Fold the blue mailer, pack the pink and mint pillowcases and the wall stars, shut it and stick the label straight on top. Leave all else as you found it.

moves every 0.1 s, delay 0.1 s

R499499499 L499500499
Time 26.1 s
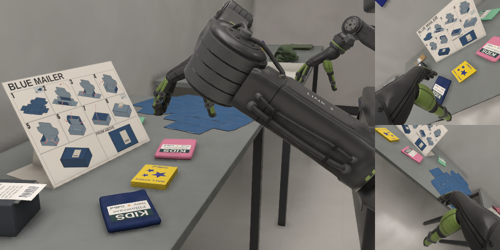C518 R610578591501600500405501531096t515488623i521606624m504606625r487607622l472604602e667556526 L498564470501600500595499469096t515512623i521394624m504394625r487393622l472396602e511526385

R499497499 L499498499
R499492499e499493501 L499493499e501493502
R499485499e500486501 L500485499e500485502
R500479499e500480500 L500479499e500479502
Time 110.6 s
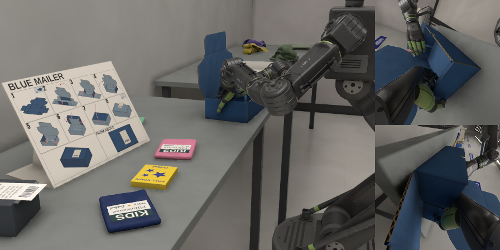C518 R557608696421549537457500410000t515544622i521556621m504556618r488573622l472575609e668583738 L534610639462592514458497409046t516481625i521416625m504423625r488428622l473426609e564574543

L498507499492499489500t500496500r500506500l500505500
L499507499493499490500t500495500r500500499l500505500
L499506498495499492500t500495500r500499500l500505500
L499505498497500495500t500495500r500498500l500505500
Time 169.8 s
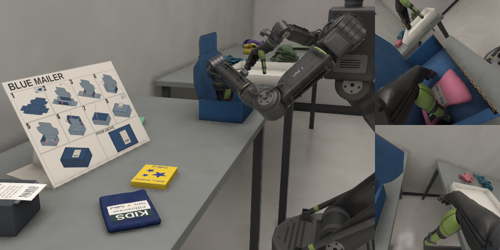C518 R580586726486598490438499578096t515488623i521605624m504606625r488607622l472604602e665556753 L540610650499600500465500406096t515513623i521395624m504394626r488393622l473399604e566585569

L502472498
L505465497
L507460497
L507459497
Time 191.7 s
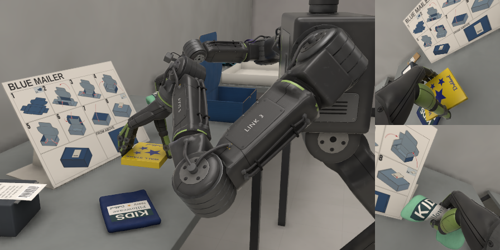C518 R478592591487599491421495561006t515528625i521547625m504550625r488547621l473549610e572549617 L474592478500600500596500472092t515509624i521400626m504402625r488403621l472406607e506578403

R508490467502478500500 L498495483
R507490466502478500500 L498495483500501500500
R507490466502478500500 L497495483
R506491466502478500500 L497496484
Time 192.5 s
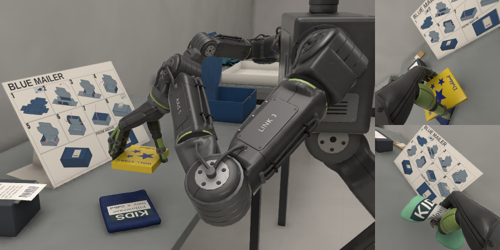C518 R482585563493599490400493499006t515528625i521547625m504550625r488547621l473549610e568551617 L471589464500600500596500471092t515509624i521400626m504402625r488403621l472405607e511574390

R499494470502479500500 L498496484
R498495471502478500500 L498496483
R497495472502478500500 L497495484
R497496472502478500500 L498495484500501500500
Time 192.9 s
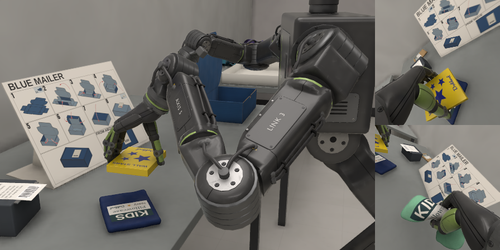C518 R481583550496600492406494467006t515528625i521547625m504550625r488547621l473549610e559556613 L469587458500600500595500470092t515509624i521401626m504403626r488403622l472405607e514571384

R496496472502478501500 L498495484
R496495472502478501500 L498495484
R496495472502479500500 L498496484
R496495472501479500500 L497495484500501500500
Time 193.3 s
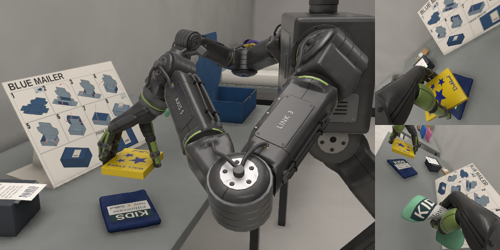C518 R479582538498600494422495438006t515528625i521547625m504550625r488547621l473549610e548560608 L468586451500600500595500469092t515509624i521401626m504403626r488403622l472405607e518569378

R496496472502478500500 L498495484
R496496472502478501500 L498495484
R497495472502478501500 L498496484
R497495473502479500500 L498495484
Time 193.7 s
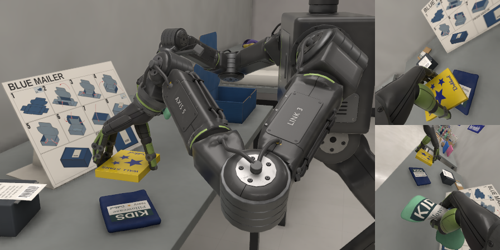C518 R477580526500600496446497416006t515528625i521547625m504550625r488547621l473549610e535562600 L466584444500600500595500469092t515509624i521401626m504403626r488403622l472405607e522565372

R496495472502478500500 L498495484499501500500
R496496472502478501500 L497495485
R497496473502479501500 L497496485
R497496475501480500500 L498495485
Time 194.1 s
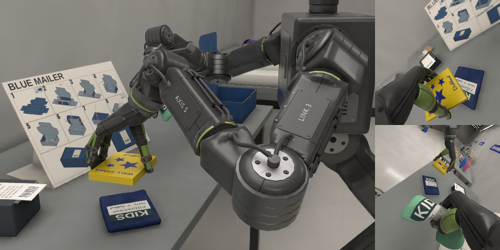C518 R474579514500600499477499403006t515528625i521547625m504550625r488547621l473549610e523561589 L465583437500600500595499468092t515509624i521401626m504403626r488403622l472405607e525561368

R499496485501488500500 L500496491
R500498495500496500500
R501499501
Lt500489502i499501500m500504500r500503501
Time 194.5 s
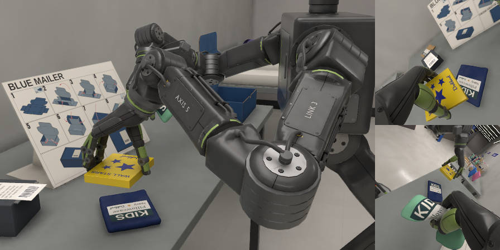C518 R474579510501600500488500401006t515528625i521547625m504550625r488547621l473549610e519560585 L464582434500600500595500468092t515509624i521401626m504403626r488403622l472405607e527560367

L501499501500501501500
hold
R501499501 L501499500500500500500
R501499502 Li500502501m500506500r500502500
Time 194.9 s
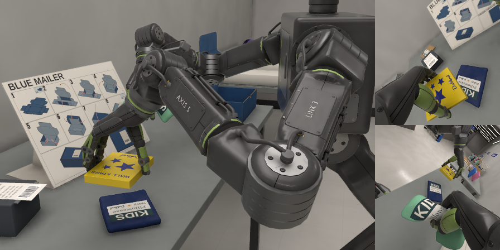C518 R474579510500600500488500401006t515528625i521547625m504550625r488547621l473549610e519560585 L464582434500600500594500467091t516508624i520400626m504402626r488403622l472405607e527560366

hold
hold
R501499501
hold
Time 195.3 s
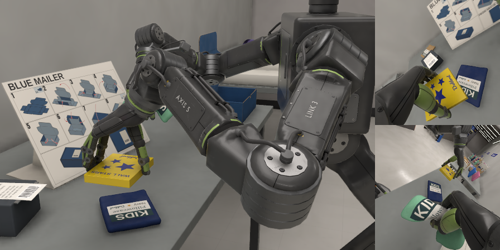C518 R474579510500600500488500401006t515528625i521547625m504550625r488547621l473549610e519560585 L464582434500600500594500467092t516508624i520400626m504403625r487403622l472405607e527560366

hold
Lt498490502m501505500r501503500
hold
B499497499
B497492498
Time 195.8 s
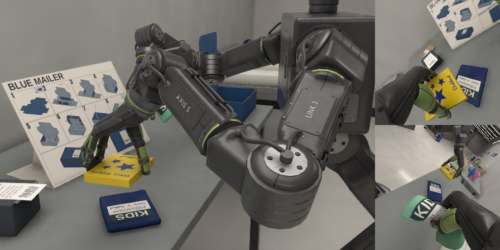C518 R474579511501600500487500401006t515528625i521547625m504550625r488547621l473549610e519560586 L464582435500600500594500467092t515508624i520400626m504403625r488403622l472405607e527560367

L502498502 B494485497
B491478495
B488471493
B486466492
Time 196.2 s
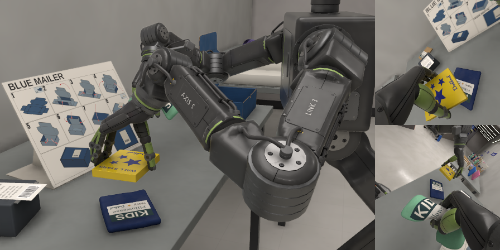C518 R479579521500600500486500401006t515528625i521547625m504550625r488547621l473549610e526560595 L468582445500600500594500466092t515508624i520400626m504403625r488403622l472405607e530560376

B484461491
B482456490
B480451489
B478447487
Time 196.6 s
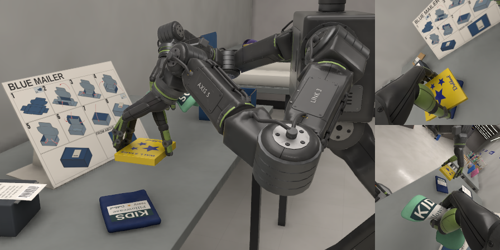C518 R490579541501600500483500401006t515528625i521547625m504550625r488547621l473549610e539560614 L477582466500600500593500463092t515508624i520400626m504403625r488403622l472405607e537560395

B476442486
B475439486
B474437486
B473436485
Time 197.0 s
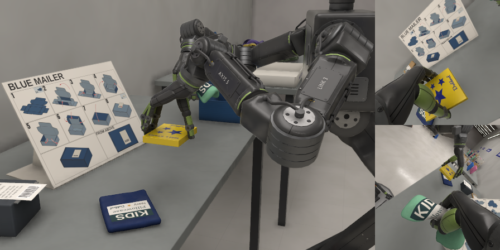C518 R507579570500600500479500402006t515528625i521547625m504550625r488547621l473549610e559560640 L491582495500600500591500459092t515508624i520400626m504403625r488403622l472405607e548560421

B472434484
B472434484
B472433484
B472434485
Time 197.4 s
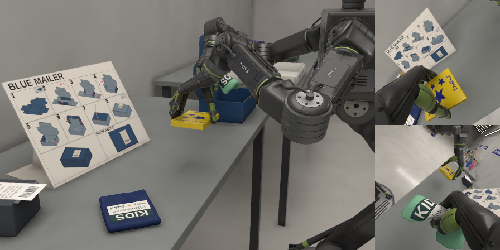C518 R527579600500600500474500403006t515528625i521547625m504550625r488547621l473549610e583560668 L508582526500600500589500455092t515508624i520400626m504403625r488403622l472405607e561560450

B473435485
B474438485
Li501503500m500505500r500503501 B475440486
R500499499501500500500 B476443487
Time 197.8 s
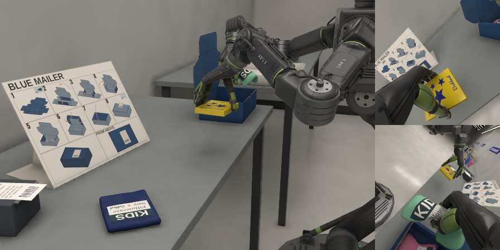C518 R548579628500600500470500405006t515528625i521547625m504550625r488547621l473549610e606560693 L525582555500600500587500451092t515508624i520400626m504403625r488403622l472405607e575560477

B478446488
B480451488
B482455489
B484461491
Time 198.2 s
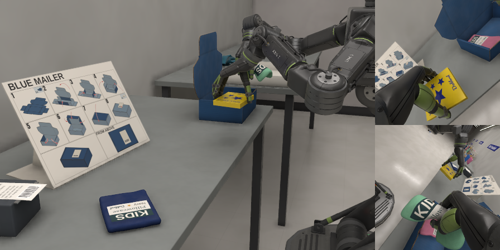C518 R565579650500600500466500406006t515528625i521547625m504550625r488547621l473549610e625560713 L540582578500600500585500448091t515508624i521401626m504402625r488403622l472405607e586560498

B486467492
B489473493
B491479495
R500499498 B494485497
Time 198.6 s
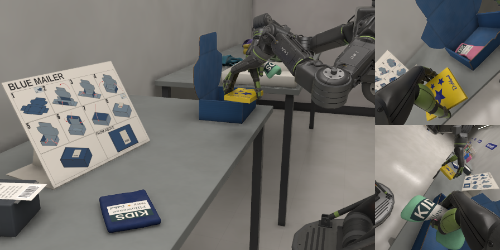C518 R575579662500600500464500407006t515528625i521547625m504550625r488547621l473549610e637560724 L548582590500600500584500446091t515508624i521401626m504402625r488403622l472405607e593560509

B497491498
hold
hold
Lt499489502i500501501r500502500
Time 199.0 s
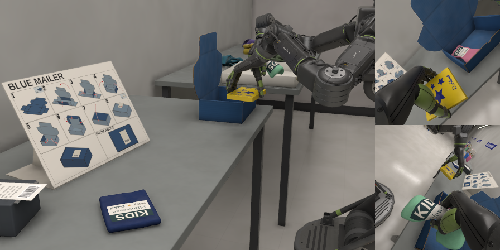C518 R577579664500600500464500407006t515528625i521547625m504550625r488547621l473549610e639560726 L549582592500600500584500446091t515508624i521401626m504402625r488403622l472405607e594560511

hold
hold
hold
hold
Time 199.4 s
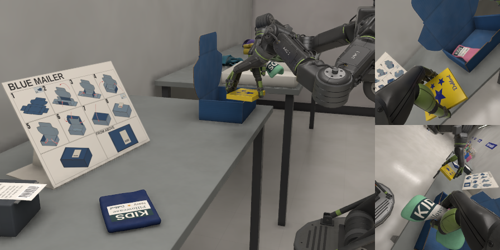C518 R577579664500600500464500407006t515528625i521547625m504550625r488547621l473549610e638560726 L549582592500600500584500446091t515508624i521400626m504402625r488402622l472405607e594560511

hold
hold
R482500507
R462502513
R453504515
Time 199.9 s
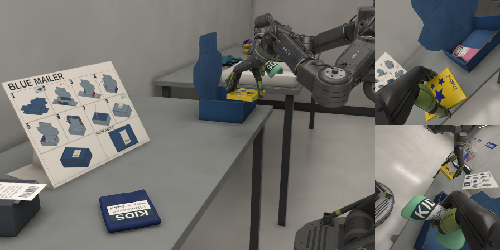C518 R571579666500600500464500407006t515528625i521547625m504550625r488547621l473549610e634559723 L550582592500600500584500446091t515508624i521400626m504402625r488402622l472405607e594560511

R454505515
R458512514500499501500
R464521513
R476534509500500501500
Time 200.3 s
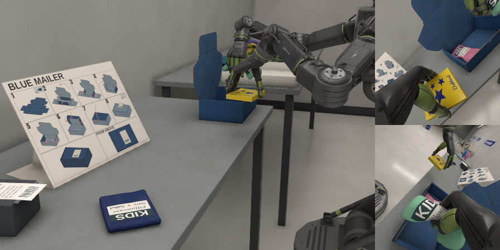C518 R552584672501600500465500406006t515528625i521547625m504550625r488547621l473549610e625556714 L549582592500600500584500446091t515508624i521400626m504402625r488402622l472405607e594560511

R488543505
R496549502
R498546501
R500535501
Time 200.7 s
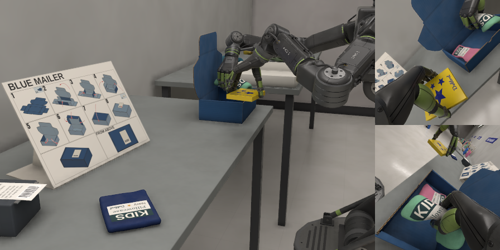C518 R546603674501600500465500406006t515528625i521547625m504550625r488547621l473549610e624563709 L549582592500600500584500446091t515508624i521400626m504402625r488402622l472405607e594560511

R501522501
R501516500
R501514500
R501509500
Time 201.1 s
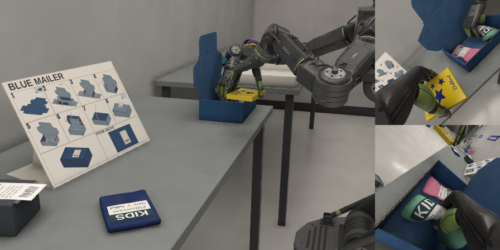C518 R546614674500600500465500406006t515528625i521547625m504550625r488547621l473549610e625566707 L549582592500600500584500446091t515508624i521400626m504402625r488402622l472405607e594560511

Li499504501
hold
hold
hold
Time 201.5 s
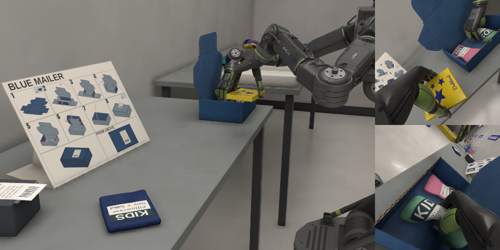C518 R546615674500600500465500406006t515528625i521547625m504550625r488547621l473549610e625567707 L549582592500600500584500446091t515508624i520400626m504402625r488402622l472405607e594560511

hold
Rt500501500i500502501
Rt500493502i501517504m499509503r499504502l499500500
Rt500478502i501537504m499522505r497518505l497508502
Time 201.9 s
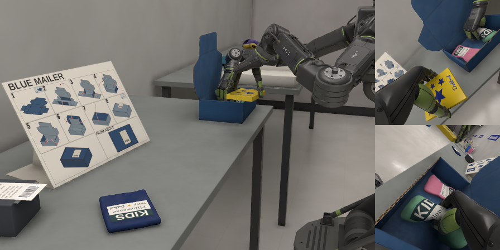C518 R546615674500600500465500406008t515527625i522550625m504551625r488547621l473549610e625567707 L549582592500600500584500446091t515508624i520400626m504402625r488402622l472405607e594560511

Rt500470500i501546500m500541503r497540505l495526502
Rt500470497i499540496m501546498r498548500l497542498
Rt500480496i498523495r501540496l502540494
Ri498510497r503522495l503526493
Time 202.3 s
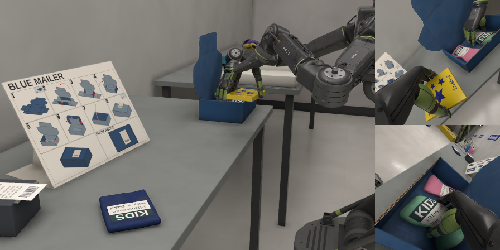C518 R546615674500600500465500406089t515494625i522599626m504596628r485591626l467583611e625567707 L549582592500600500584500446091t515508624i520400626m504402625r488402622l472405607e594560511

Rm500505498r503510497l503511495
Ri500503499m500502499l502507496
R502498501l501506497
R502490501l501504498
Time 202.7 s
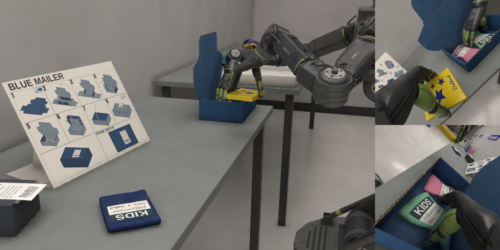C518 R546615674500600500465500406096t515488623i521606624m504606625r488606622l472602604e625567707 L549582592500600500584500446091t515508624i520400626m504402625r488402622l472405607e594560511

R501481501e499490506
R501476500
R502475500 L501498502
R503466500 L500498511
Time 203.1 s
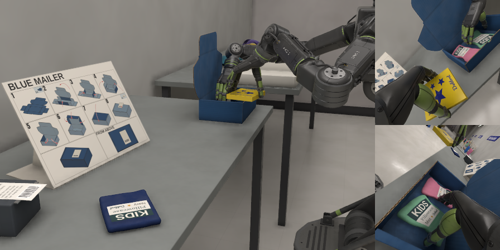C518 R546608674500600500465500406096t515487623i521606624m504606625r488606622l472604602e625563709 L549582592500600500584500446091t515508624i520400626m504402625r488402622l472405607e594560511

R504456500 L500499522
R507454504501500503500 L499498528
R508458510502500506500 L499498529
R508470518503500511500 L499498529
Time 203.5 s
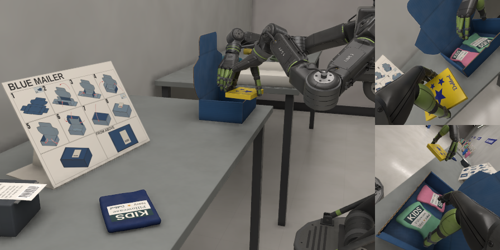C518 R548590675497600501465500406096t515487623i521606624m504606625r488606622l472604602e626557715 L549582601500600500584500446091t515508624i520400626m504402625r488402622l472405607e587565522

R509484524504500514500 L499498528
R509495527505500515500 L499499528
R507499528505499516500 L499499529
R507501528505499516500 L499498528
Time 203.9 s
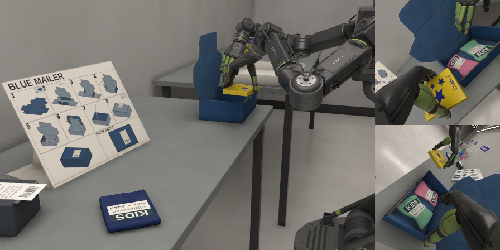C518 R550584686476597508465499406096t515487623i521606624m504606625r488606622l472604602e637560724 L548582614500600499584499445091t515508624i520400626m504402625r488402622l472405607e581568535

R507501527505500516500e530507519 L499498528
R507500526505500516500 L499498527501499501500
R507500527505500516500 L499499527
R506501527505500516500 L499499527
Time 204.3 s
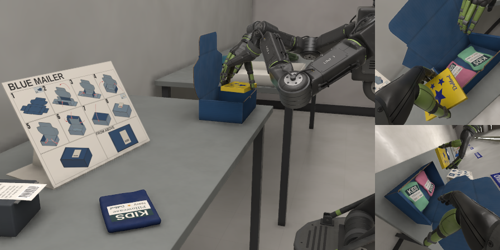C518 R552584698454587515466498406096t515487623i521606624m504606625r488606622l472604602e650563732 L547582626500600500584500446091t515508624i520400626m504402625r488402622l472405607e577569547

R506501525505500516500 L498498528
R504500516503500510500 L498498533
R502499506 L497499538
L497499540
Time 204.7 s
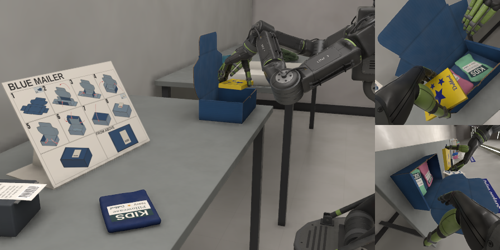C518 R553584707439577519467497406096t515487623i521606624m504606625r488606622l472604602e659565735 L546582640500600500584500446091t515508624i520400626m504402625r488402622l472405607e575569561

R501499499500500500500 L497499538
L499498524
L501498508
hold
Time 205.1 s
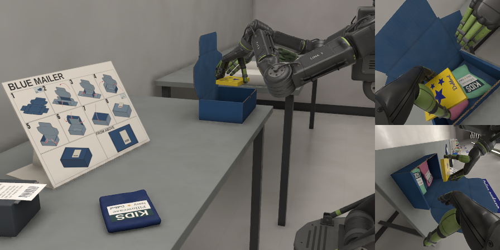C518 R553584707439577519467497406096t515487623i521606624m504606625r488606622l472604602e659565735 L545582654500600499584500446091t515508624i520400626m504402625r488402622l472405607e574567571

hold
R500499498
hold
hold
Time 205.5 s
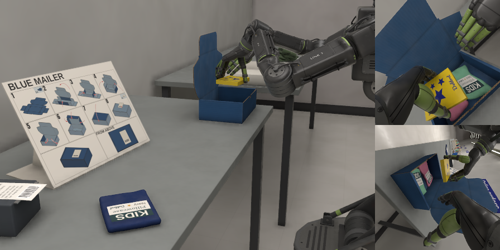C518 R553584707439577519467497406096t515487623i521606624m504606625r488606622l472604602e659565735 L545582654500600500584500446091t515508624i520400626m504402625r488402622l472405607e574567571

R500499498
hold
hold
hold
L491516502
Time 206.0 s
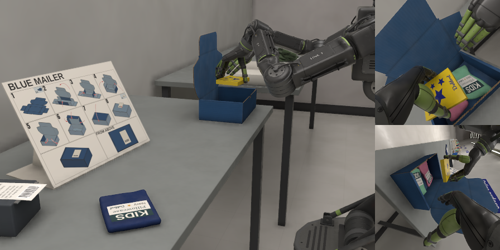C518 R553584707439577519467497406096t515487623i521606624m504606625r488606622l472604602e658565734 L545582653500600500584500446091t515508624i520400626m504402625r488402622l472405607e574567571

L484535505
L489546503e508516495
L496545500
R501498498 L500535499
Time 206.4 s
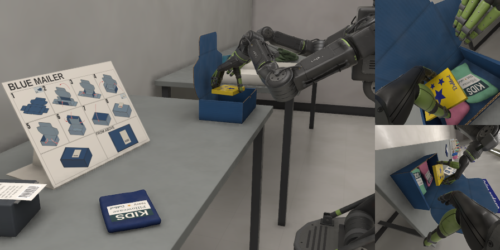C518 R553585707439577519467497406096t515487623i521606624m504606625r488606622l472604602e658566734 L541597655500600500584500446091t515508624i520400626m504402625r488402622l472405607e577573569

L501522499
L501516499
L501515499
L501509499
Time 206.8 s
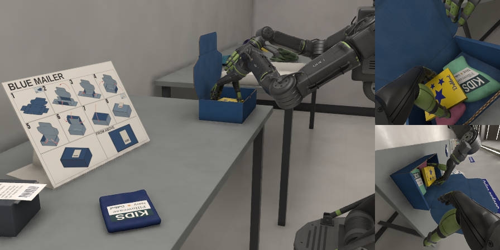C518 R553584707439577519467497406096t515487623i521606624m504606625r488606622l472604602e658565734 L541608655500600500584500446091t515508624i520400626m504402625r488402622l472405607e580577568

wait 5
L500498499
hold
hold
hold
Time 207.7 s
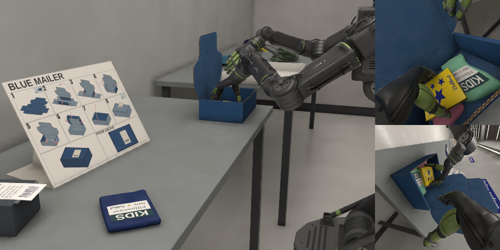C518 R553584707439577519467497406096t515487623i521606624m504606625r488606622l472604602e658565734 L541609655500600500584500446091t515508624i520400626m504402625r488402622l472405607e580578568

Lt499495501i500502500m500503500r500501500l500499500
Lt500499500i500501500m500501500r500500501l500499500
Lt500502500i500498499m500498500r500498500l500498499
Lt500503499i500499500m500496500r500496500l500497499
Lt500504499i500499500m500493500r500493500l500493496
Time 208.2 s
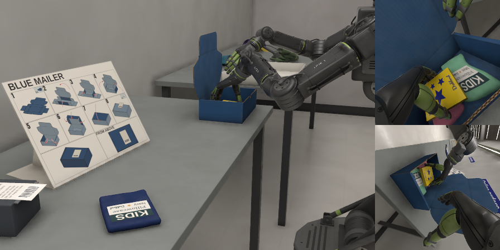C518 R553584707439577519467497406096t515487623i521606624m504606625r488606622l472604602e658565734 L541609655500600500584500446096t515510623i520399625m504400625r488400622l472404607e580578568

Lt500503499i500496499m500493500r500494500
L501499499t500501500r500496499l500493496
hold
hold
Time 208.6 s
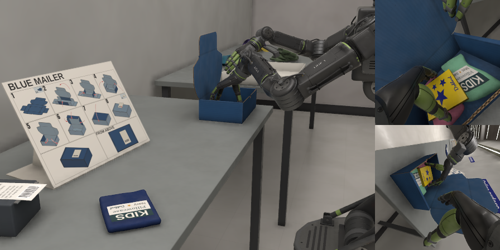C518 R553584707439577519467497406096t515487623i521606624m504606625r488606622l472604602e658565734 L541609655499600500584500446096t515513623i521395624m504393625r487394622l472396602e580578568

L501489499
L501480499l500501501
L500475499
L501476499i501499500l500500501
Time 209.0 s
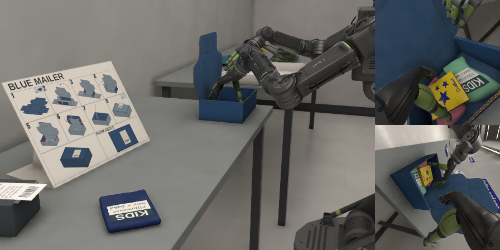C518 R553584707439577519467497406096t515487623i521606624m504606625r488606622l472604602e658565734 L541603655499600500584501446096t515512623i521395624m504393625r487394621l472396602e579575569

L504474498
L506472497
L507471496i500499500e492486501
L507473496
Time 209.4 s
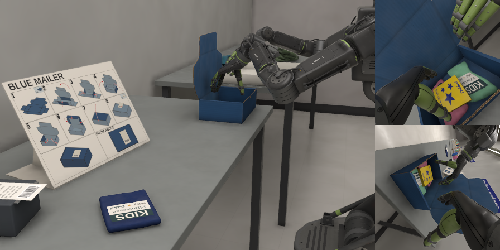C518 R553584707439577519467497406096t515487623i521606624m504606625r488606622l472604602e658565734 L543591655499600500584501446096t515512623i521395624m504393625r487394621l472397603e576571570

L504483497
hold
L500498499
hold
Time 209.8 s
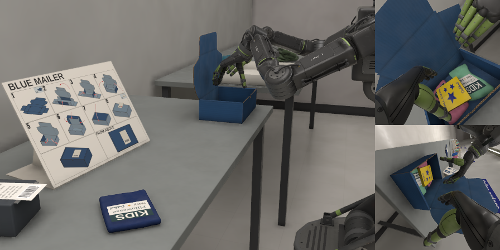C518 R553584707439577519467497406096t515487623i521606624m504606625r488606622l472604602e658565734 L544587654500600500584500446096t515512623i521394624m504393625r487394621l472397603e575569570

Rt500506501i500495501m500494500r500495500l500496502 L501496497t500495501i500508501m500506500r500507500l500505503
R499499494t500512501i500488501m500488500r500488500l500491505 L500480487500498500500t500488501i500516501m500512500r500513500l500510505
R497499489t500514501i500486501m500488500 L498462478500496500500t500486501m500512500r500513500l500510505
R496499487t500513500i500488500m500488500r500489500l500494503 L498451480501495501500t500487500i500512500m500512500r500513500l500511504
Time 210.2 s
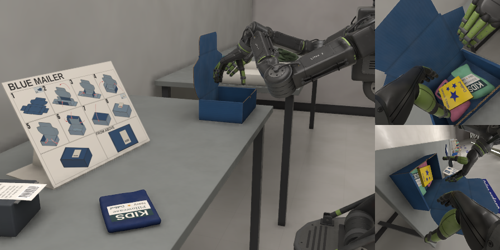C518 R552585705439577519467497406081t515498624i521594626m504596625r488596622l472597606e657566734 L543579650499600500586500449080t515502624i521409625m504404625r488405621l472406607e573565568

R497500487t500513500i500489500m500488500r500489500l501492503 L499447487502495502500t500488500i500512500m500512500r500513500l500511502
R497501488t500513500i500489500m500488500r500489500l500490502 L501446494502496503500t500487500i500513500m500512500r500513500l500514501
R497501489t500513500i500489500m500488500r500489500l500489502 L502447498501497504500t500487500i500512500m500512500r500512500l500511500e490467510
R496501489t500511500i500488500m500488500r500488500l500487500 L500446501501497504500t500489500i500511500m500512500r500512500l500510500e489457506
